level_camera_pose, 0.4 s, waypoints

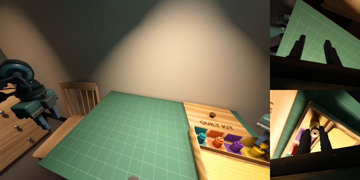R 526 380 197, 1 100 -1, 47 -1 -88, 20. L -340 297 249, 0 100 -1, -3 1 100, 44. Base. Head -1 31. Camera 1263, 0 52 86, 100 0 0
R631595299501600499547499412020 L415574312500600499497501600044 B500500500 E500500

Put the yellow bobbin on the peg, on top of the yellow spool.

R631597299501600499547499412017
